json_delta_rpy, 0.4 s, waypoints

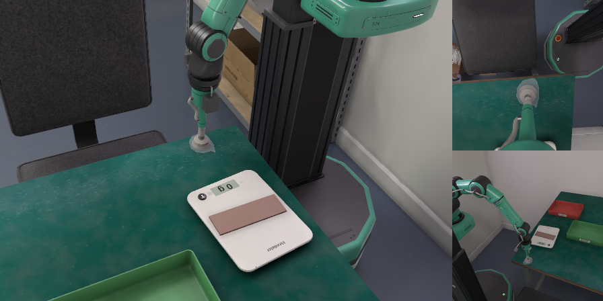R 137 -462 -4, 1 -1 -100, 0 100 -1, 0. Camera 915 -857 753, -65 39 -66, 46 89 7

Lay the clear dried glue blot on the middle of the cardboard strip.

{"arm": {"position": {"x": 44.6, "y": -0.7, "z": 60.0}, "rotation": {"roll": -0.2, "pitch": -0.2, "yaw": 0.0}}}
